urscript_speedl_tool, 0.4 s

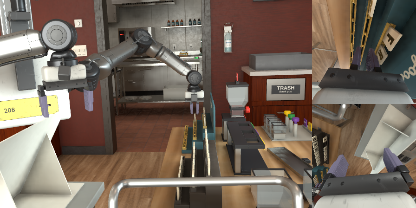R -222 150 760, 0 100 0, -89 0 -46, 94. L 183 364 1616, 0 100 0, 99 0 -12, 18. Base. Camera 508, -1 19 98, 100 5 0

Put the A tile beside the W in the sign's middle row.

speedl(in_tool([0.000, 0.000, 0.000, 0.00, 0.00, 0.00]), a=5) # right
rq_move(0) # right
speedl(in_tool([-0.244, 0.027, -0.022, 0.00, 0.00, 0.00]), a=5) # left
rq_move(206) # left
set_base([0.000, 0.000, 0.000])
